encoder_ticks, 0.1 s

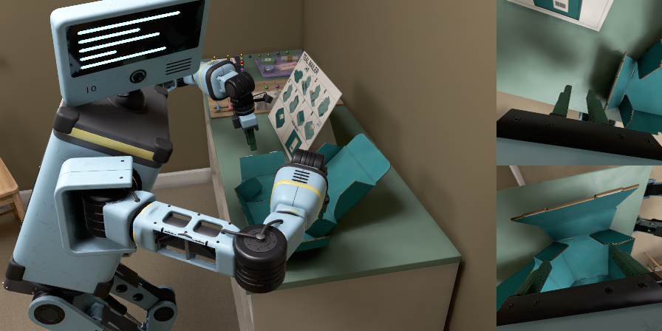R joints 112 39 -84 104 95 -78 150, 500 -114 109, -2 30 -95, -100 -5 0, 110. L joints 110 63 -79 124 82 -92 64, 450 286 118, 14 1 -99, 7 -100 0, 30. Torso joints 388. Base. Camera 232 -1115 918, 12 84 -53, 98 -17 -5
3327,2496,1090,3229,3126,1166,3757,110,3296,2763,1153,3456,2976,1005,2773,30,388,0,0,2048

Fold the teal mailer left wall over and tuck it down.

3313,2499,1083,3234,3096,1186,3762,110,3291,2737,1150,3452,2967,1003,2794,30,387,0,0,2048
